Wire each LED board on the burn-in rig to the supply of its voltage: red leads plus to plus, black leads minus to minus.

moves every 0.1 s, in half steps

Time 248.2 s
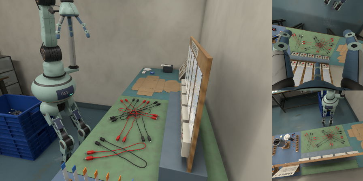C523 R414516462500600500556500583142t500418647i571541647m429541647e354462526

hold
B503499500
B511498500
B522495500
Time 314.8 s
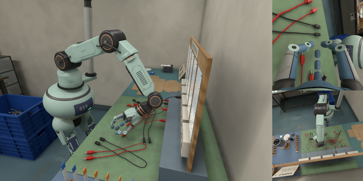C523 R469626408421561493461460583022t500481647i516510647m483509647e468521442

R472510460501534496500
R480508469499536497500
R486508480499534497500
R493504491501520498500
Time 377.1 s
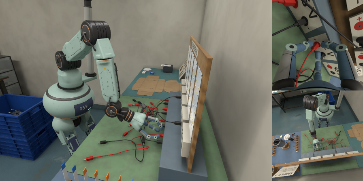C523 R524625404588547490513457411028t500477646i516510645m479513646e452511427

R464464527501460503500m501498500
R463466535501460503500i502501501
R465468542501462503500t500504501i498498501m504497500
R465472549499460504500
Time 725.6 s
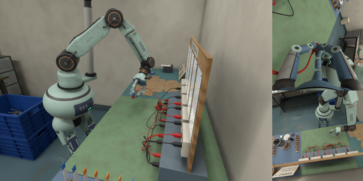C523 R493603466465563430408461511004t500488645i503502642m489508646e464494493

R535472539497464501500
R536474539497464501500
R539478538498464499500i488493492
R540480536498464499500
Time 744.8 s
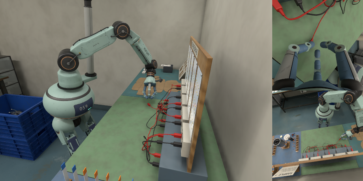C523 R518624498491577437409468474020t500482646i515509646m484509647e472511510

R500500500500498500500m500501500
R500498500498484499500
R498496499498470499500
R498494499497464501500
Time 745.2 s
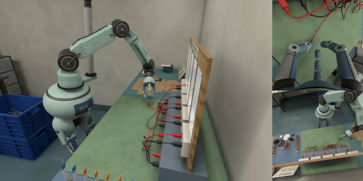C523 R518623498501576435413468461021t500481647i516509646m484509646e470509511

R498492499497464501500
R498492499500464500500
R499490497500462500500
R497490497498462499500
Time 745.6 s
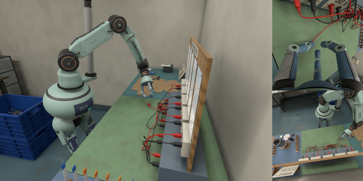C523 R519621498519576437428467439021t500481647i516509646m484510646e466502510

R497490497498464499500
R499488497498464499500
R500488496500464500500
R498488495500464500500
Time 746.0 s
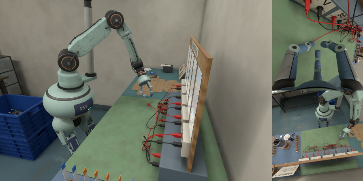C523 R519619497536575444447467422021t500481647i516509646m484510646e462496508

R498488493498464499500
R499488491498464499500
R499488491500464500500
R499488491501464498500
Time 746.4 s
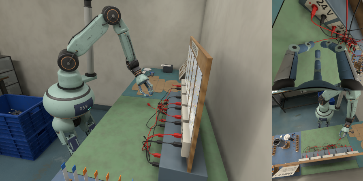C523 R519616496550575456471467410021t500481647i516509646m484510646e459491503

R499490491499462497500
R500494489498462499500
R500494489498464499500
R500496489500464500500
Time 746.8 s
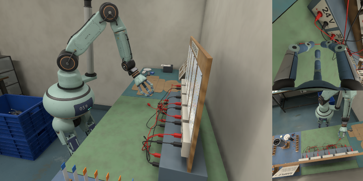C523 R520615494560574469493466406021t500481647i516509646m484510646e457487497

R502496490501462498500
R502498490501462498500
R500500489499464497500
R499502491498464499500
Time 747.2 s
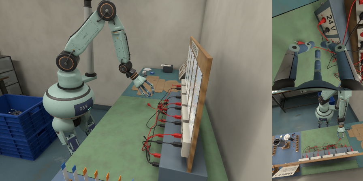C523 R520614493567573486519465408021t500481647i516509646m484510646e456485489

R501504492500462500500
R500506489501462498500
R500506487501464498500
R502508490500464500500
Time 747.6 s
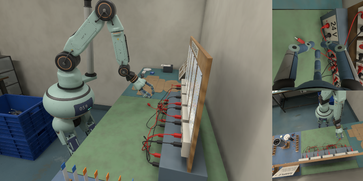C523 R520616491569572508546465419021t500481647i516509646m484510646e456485481

R501510492501462498500
R504512491501462498500
R504512491501462498500
R503514493500462500500
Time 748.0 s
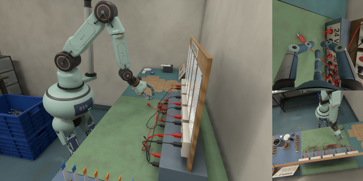C523 R521618490565572527567464434021t500481647i516509646m484510646e458488472

R503514493502462501500
R503516493503462499500
R501516492501464498500
R503516493501464498500
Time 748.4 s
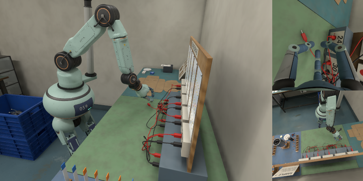C523 R521622488555571544582464455021t500481647i516509646m484510646e460493464

R502516494500462500500
R502516494500462500500
R502514494503462499500
R501514496503462499500
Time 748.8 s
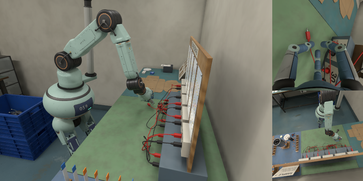C523 R521625488541570558591464479021t500481647i516509646m484510646e463499459

R503512497500462500500
R503512497500462500500
R503510497502464501500
R503510497502464501500
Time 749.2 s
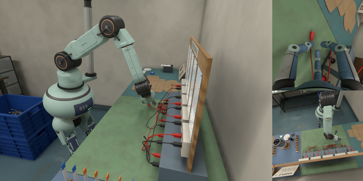C523 R521627487525570567593464502021t500481647i516509646m484510646e467505456

R503510499500464500500
R503508499500464500500
R504506500503464499500
R504508500502464501500
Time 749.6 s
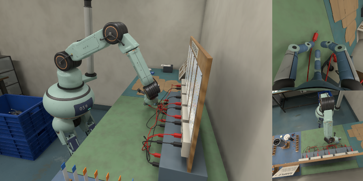C523 R521629487504569572588464530021t500481647i516509646m484510646e470513455

R503506499502462501500
R503504499502462501500
R504506501500466500500
R501504503500480500500
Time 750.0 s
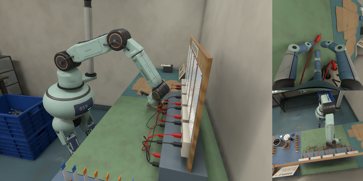C523 R521630487484569571577464552021t500481647i516509646m484510646e475521456

hold
hold
hold
R499498515504492501500
R498496529506484500500
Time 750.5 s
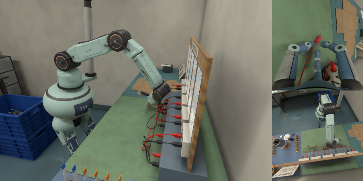C523 R520630487483568571577463553021t500481647i516509646m484510646e475522457

R497510531504488500500
R494526528502496501500
R494528521
R496520516
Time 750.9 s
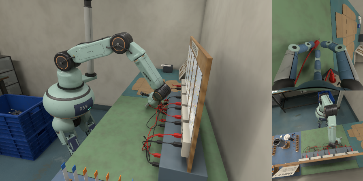C523 R519634494478566572573462557021t500481647i516509646m484510646e477526460

R496512511
R496508509t500505500i496498500m504498500
R498506506
R499504504t500505500i496497500m504498500
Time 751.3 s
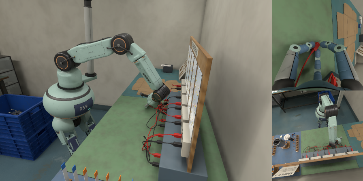C523 R518636496478566572573462557016t500485647i514508647m486509647e478527461

R499504502t500501500i496497500
R500506500t500501500i500499500
Rt500505498i495497497m507495497
Rt500509496i490495494m512492493
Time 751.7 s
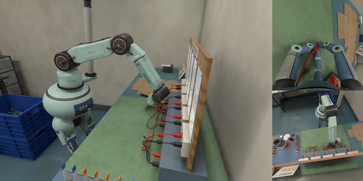C523 R518636496478566572573462557011t500487646i511506646m487509647e478527461

Rt500511494i487493492m514490491
Rt500510495i491495495
R502496501
R503488499
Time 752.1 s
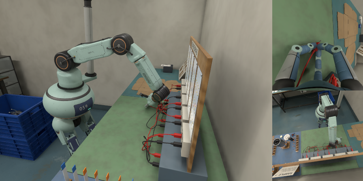C523 R518636496478566572573462557005t500489646i505503643m489510646e478527461

R502478494
R501472492t500506497i498499499m508492495
R502480494
hold
